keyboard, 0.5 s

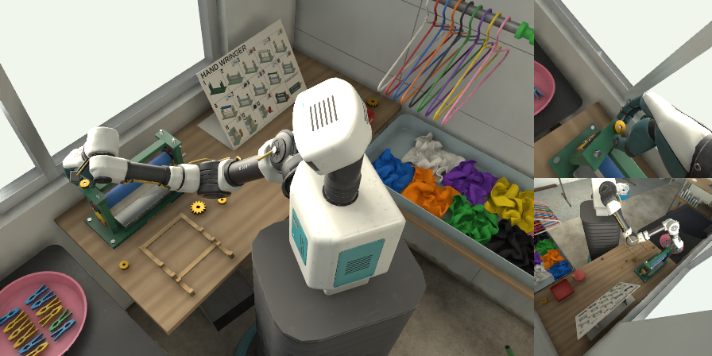R -513 1049 821, -4 100 1, -93 -4 37, 29, tips 14 25 124, 24 69 125, 6 68 125, -10 40 66, -22 39 59. Base. Camera 1255, 0 78 62, 100 0 0

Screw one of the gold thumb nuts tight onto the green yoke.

> d12 w4 x1
